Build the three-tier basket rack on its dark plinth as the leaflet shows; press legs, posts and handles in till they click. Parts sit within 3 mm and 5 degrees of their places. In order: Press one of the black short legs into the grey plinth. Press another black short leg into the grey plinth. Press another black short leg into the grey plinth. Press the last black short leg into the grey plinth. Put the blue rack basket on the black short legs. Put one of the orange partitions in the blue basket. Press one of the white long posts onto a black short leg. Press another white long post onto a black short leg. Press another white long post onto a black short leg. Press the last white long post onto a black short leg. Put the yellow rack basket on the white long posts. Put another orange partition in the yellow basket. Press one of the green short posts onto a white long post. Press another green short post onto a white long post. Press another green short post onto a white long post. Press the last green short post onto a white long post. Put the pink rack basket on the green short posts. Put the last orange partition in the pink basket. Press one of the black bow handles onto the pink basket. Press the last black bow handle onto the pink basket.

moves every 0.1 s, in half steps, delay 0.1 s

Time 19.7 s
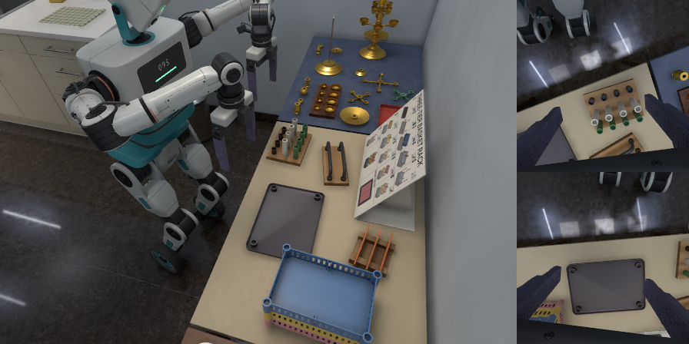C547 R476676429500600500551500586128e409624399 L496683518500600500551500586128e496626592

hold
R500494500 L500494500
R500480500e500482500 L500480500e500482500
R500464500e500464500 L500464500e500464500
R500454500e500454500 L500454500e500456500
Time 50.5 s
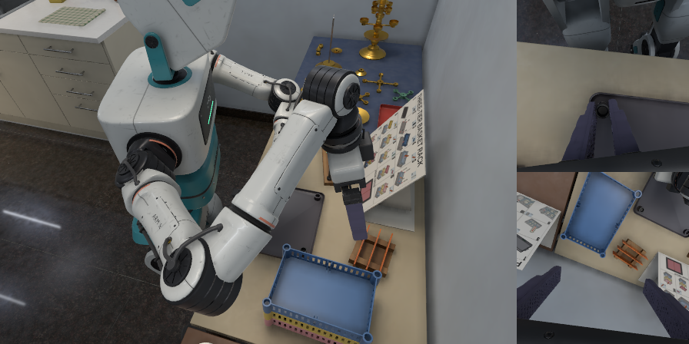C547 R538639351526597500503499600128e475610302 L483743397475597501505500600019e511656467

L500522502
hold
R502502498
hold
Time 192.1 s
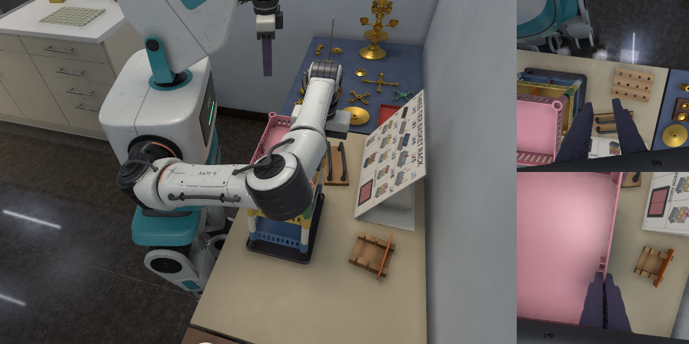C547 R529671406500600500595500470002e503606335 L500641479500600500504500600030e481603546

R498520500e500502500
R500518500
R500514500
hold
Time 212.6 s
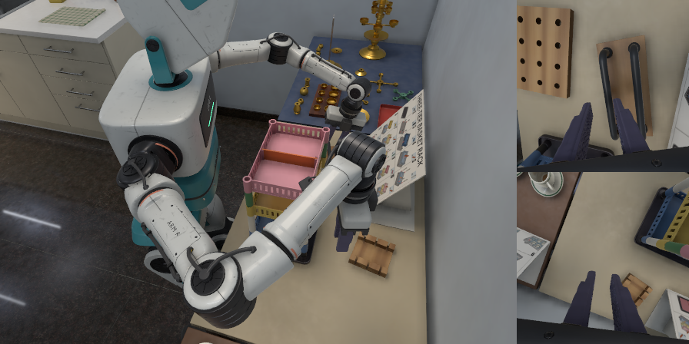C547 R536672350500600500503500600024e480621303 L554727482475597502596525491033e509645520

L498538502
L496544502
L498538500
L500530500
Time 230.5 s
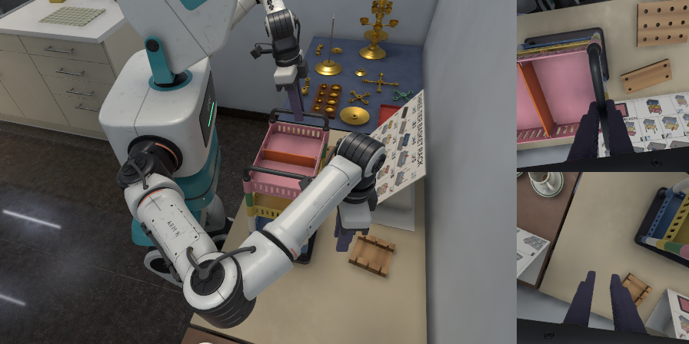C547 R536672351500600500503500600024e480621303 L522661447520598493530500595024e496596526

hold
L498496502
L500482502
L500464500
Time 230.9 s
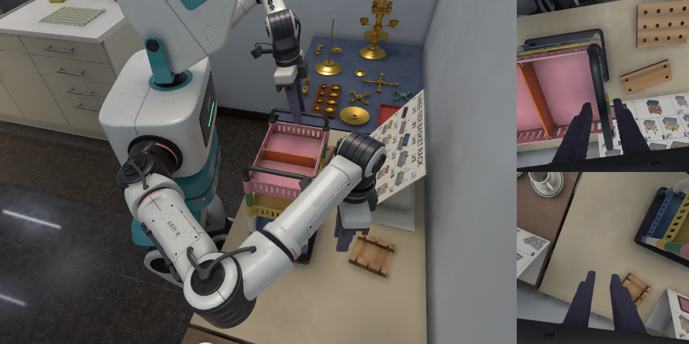C547 R536672351500600500503500600024e480621303 L522660447520598494530500595033e496596526

L498454502
L492452510500498500527
L476460536
L458470560500500500500
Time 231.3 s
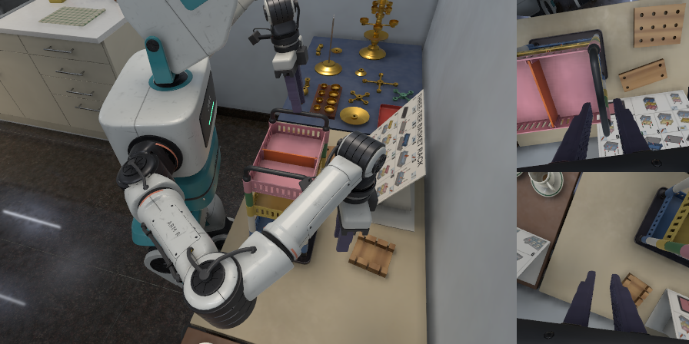C547 R536672350500600500503500600024e480621303 L520651449520598494530500596033e494594526

L448482574e444510566
L444494578
L444500578
L448502576
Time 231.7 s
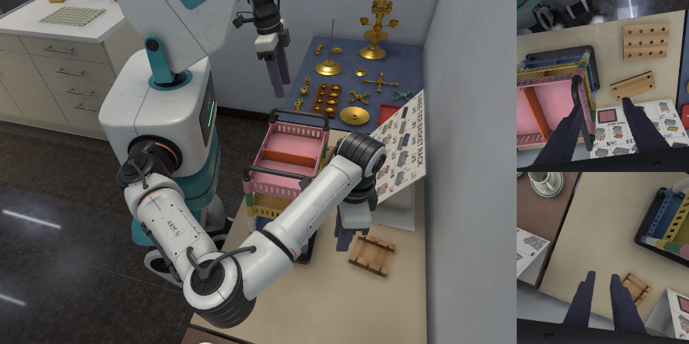C547 R536672350500600500503500600024e480621303 L509647465520598493530500595060e483596540

L456502564
L466502548
L482502524
L494502508
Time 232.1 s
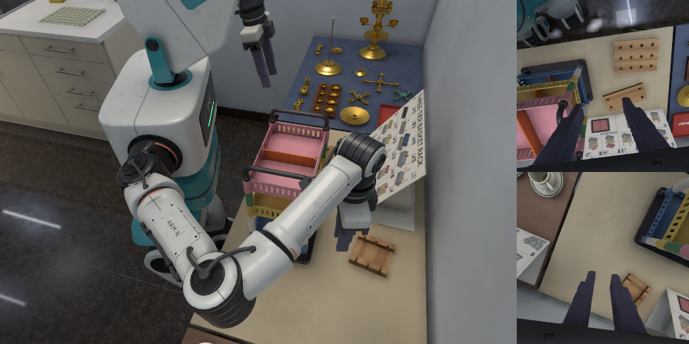C547 R536672351500600500503500600024e480621303 L501648478520598493530500595060e471604552

hold
hold
hold
hold
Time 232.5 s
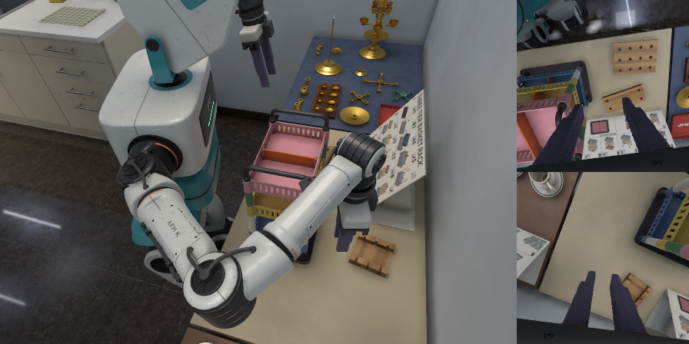C547 R536672350500600500503500600024e480621303 L501648478520598494530500595060e471605552

hold
hold
hold
hold
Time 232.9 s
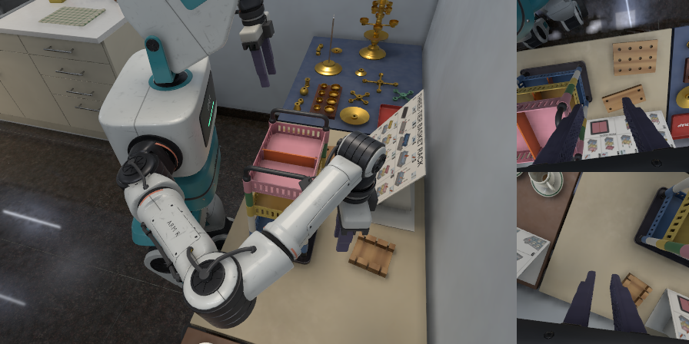C547 R536672350500600500503500600024e480621303 L501648478520598494530500595060e471605552

hold
hold
hold
hold
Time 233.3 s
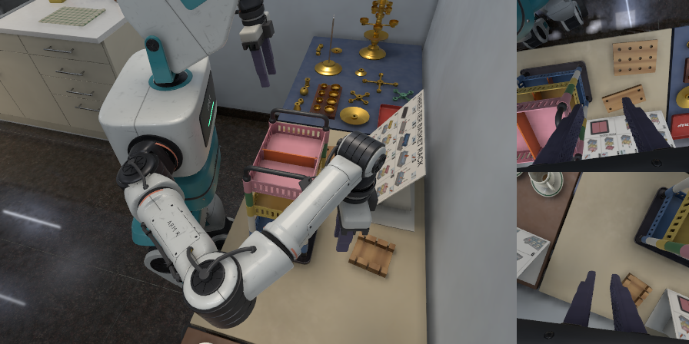C547 R536672350500600500503500600024e480621303 L501648478520598494530500595060e471605552

done
